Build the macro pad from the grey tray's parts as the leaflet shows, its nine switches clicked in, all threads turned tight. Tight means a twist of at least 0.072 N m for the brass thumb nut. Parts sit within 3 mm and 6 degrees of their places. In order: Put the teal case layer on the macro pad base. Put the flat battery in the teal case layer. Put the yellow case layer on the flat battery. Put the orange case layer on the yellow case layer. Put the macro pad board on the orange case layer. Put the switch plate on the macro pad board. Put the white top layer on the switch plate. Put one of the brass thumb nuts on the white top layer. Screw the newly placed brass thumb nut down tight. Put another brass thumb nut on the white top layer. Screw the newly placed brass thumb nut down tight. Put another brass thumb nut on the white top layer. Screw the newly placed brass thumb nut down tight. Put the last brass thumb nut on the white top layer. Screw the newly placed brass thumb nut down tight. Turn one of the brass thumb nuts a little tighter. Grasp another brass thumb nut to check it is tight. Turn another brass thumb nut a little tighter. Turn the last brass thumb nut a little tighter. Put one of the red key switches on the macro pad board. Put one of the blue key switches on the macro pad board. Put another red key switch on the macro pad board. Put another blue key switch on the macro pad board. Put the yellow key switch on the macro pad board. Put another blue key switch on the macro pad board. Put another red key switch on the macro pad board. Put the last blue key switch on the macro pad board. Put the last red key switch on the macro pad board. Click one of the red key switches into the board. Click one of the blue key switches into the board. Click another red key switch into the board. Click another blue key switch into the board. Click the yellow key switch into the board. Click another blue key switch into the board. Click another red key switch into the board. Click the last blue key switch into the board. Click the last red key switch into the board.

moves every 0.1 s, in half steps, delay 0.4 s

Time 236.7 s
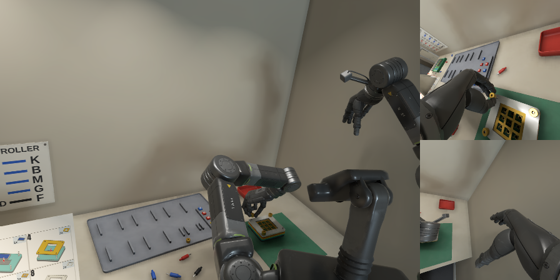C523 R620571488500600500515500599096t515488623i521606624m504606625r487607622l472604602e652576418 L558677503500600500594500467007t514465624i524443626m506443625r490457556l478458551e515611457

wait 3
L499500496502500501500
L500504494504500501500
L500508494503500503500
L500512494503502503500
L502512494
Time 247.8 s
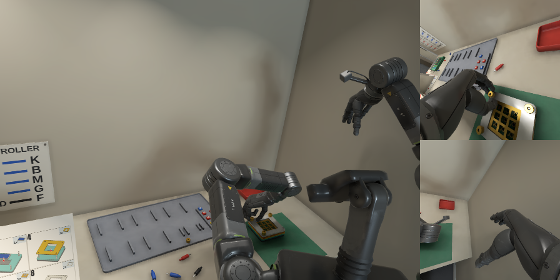C523 R620571488500600500515500599096t515488623i521606624m504606625r487607622l472604602e652576418 L559682503500600500594500467020t515470624i524436625m506435626r490460566l479461559e517614458

L486496485e487494496
L495498482t498498500e495492496
L494498479t496497500m499500500
L489498482t495496499
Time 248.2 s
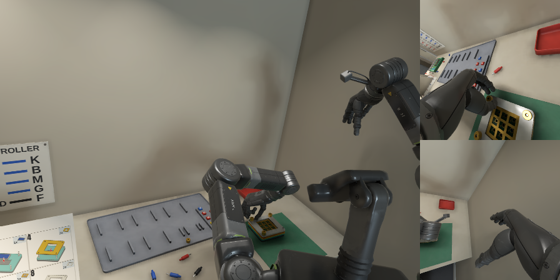C523 R621571488500600500515500599096t515488623i521606624m504606625r487607622l472604602e652576418 L557682506500600500594500466018t515470624i524437626m507436625r490460566l479461559e515614458

L488498484t495495499
L505498478t497494499
L523498474t499494499
L524498484t501498500
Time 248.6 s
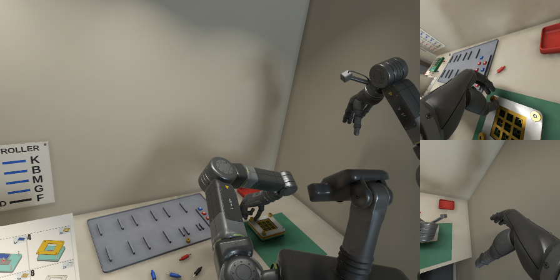C523 R621571488500600500515500599096t515488623i521606624m504606625r487607622l472604602e652576418 L556682503500600500594500466022t518474625i524436626m507437625r490460566l479461559e513613457

L512498502t502501500
L510498514t502502500
L516498517
L512498521
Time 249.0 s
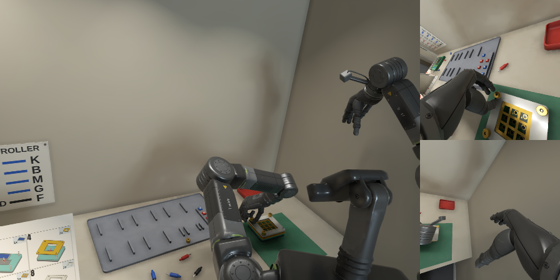C523 R620571488500600500515500599096t515488623i521606624m504606625r487607622l472604602e652576418 L556682499500600500594500467017t513469624i524436626m506436625r490460566l479461559e512612457

L506498523i499503499
L504496520i499504499
L506498514i500501500m501501500
L487498507
